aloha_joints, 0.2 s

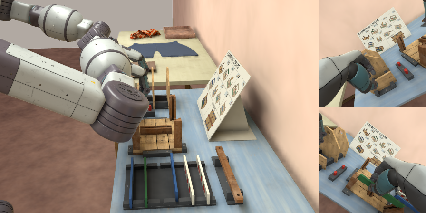R joints 89 10 -81 108 21 -108 92, 632 167 142, 5 -3 -100, 98 -18 6, 2, tips 22 48 153, 30 71 155, 6 69 155. L joints 77 79 -67 108 57 -33 27, 702 436 122, 14 -3 -99, -96 26 -14, 22, tips 21 -37 154, 30 -79 154, 6 -79 154. Torso joints 408. Base. Camera 353 -1053 623, 27 88 -38, 95 -30 -3
[1.347, 1.374, -1.162, 1.894, 0.990, -0.571, 0.473, 0.18, 0.021, -0.037, 0.154, 0.030, -0.079, 0.154, 0.006, -0.079, 0.154, 1.558, 0.182, -1.414, 1.893, 0.369, -1.888, 1.606, 0.01, 0.022, 0.048, 0.153, 0.030, 0.071, 0.155, 0.006, 0.069, 0.155, 0.408, 0.000, 0.000, 0.000]

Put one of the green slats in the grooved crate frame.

[1.345, 1.373, -1.163, 1.892, 0.989, -0.570, 0.474, 0.19, 0.022, -0.036, 0.153, 0.030, -0.079, 0.155, 0.006, -0.079, 0.154, 1.555, 0.184, -1.426, 1.887, 0.365, -1.875, 1.613, 0.00, 0.023, 0.060, 0.149, 0.029, 0.064, 0.152, 0.006, 0.064, 0.153, 0.409, 0.000, 0.000, 0.000]
